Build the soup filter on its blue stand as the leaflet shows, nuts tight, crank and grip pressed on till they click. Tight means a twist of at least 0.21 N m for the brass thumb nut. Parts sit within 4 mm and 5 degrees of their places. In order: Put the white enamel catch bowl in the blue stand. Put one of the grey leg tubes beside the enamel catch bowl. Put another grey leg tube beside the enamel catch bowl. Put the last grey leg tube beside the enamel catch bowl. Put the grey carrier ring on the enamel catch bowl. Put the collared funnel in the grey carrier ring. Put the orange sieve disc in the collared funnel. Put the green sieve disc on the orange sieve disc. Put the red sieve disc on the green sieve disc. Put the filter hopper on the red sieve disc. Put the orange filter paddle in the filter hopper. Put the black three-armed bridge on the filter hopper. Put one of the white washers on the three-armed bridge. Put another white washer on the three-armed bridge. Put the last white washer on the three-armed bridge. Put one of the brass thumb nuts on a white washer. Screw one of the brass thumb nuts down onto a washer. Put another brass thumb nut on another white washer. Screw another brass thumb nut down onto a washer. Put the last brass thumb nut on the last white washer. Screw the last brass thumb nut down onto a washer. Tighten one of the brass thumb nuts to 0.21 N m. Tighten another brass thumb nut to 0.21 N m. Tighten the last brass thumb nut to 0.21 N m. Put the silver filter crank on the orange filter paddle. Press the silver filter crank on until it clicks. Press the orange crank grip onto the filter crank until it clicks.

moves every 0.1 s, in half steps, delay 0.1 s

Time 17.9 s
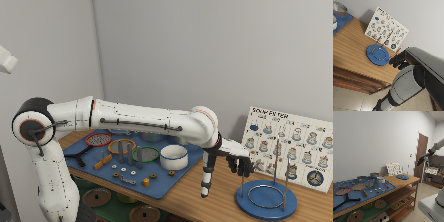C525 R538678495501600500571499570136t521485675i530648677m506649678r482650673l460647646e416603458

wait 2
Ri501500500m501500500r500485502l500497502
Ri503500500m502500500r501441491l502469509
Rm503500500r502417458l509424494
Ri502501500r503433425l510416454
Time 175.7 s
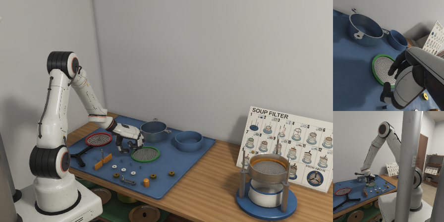C525 R447750661507600502595493530011t524544655i525590656m509562605r486557594l469556585e400606583

hold
hold
R502498496
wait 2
R502500496
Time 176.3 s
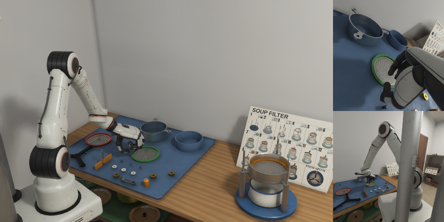C525 R447750661507600502595493530011t524544655i525590656m509562605r486557594l469556585e400606583

R502506496
R502516494
R502522496
R502526496
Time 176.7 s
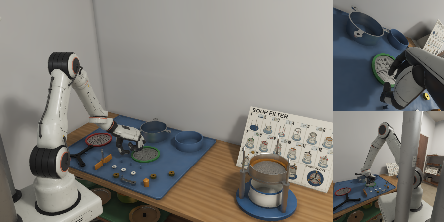C525 R447753661507600502595493530011t524544655i525590656m509562605r486557594l469556585e400607584

R501524498
R500520496
R499512497
R499508497
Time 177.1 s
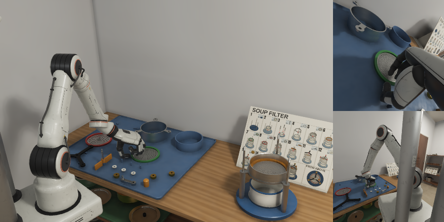C525 R447758660507600502595493530011t524544655i525590656m509562605r486557594l469556585e401610587

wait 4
R501500498
R501502498
R501504498
R502506496
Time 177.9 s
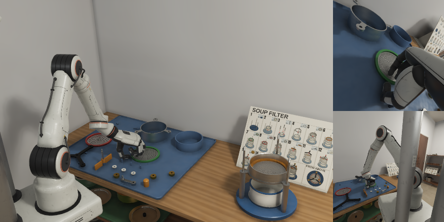C525 R447759661507600502595493530011t524544654i525590656m509562605r486557594l469556585e401611589

Ri499500501
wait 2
Rt500505501i500496501
R500504496
Rt500505500i500496500
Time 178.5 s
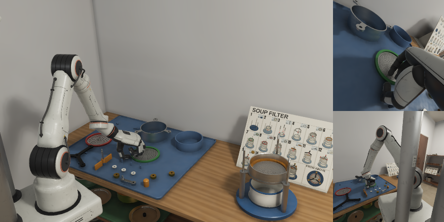C525 R447759661507600503595493530007t524546655i525587656m509562605r486557594l469556585e401611588

Rt500503500i500495501
hold
Rt500503500i500496501
R499504497t500503500i500496501
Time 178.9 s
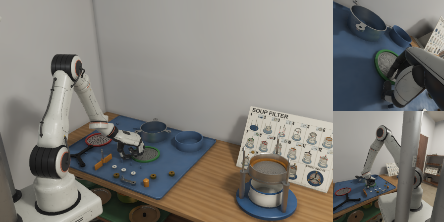C525 R447759661507600503595493530002t524549655i526582656m509562605r486557594l469556585e401611588

Rt500499500i500496501
Ri500496500
Ri501496500
Ri500496501
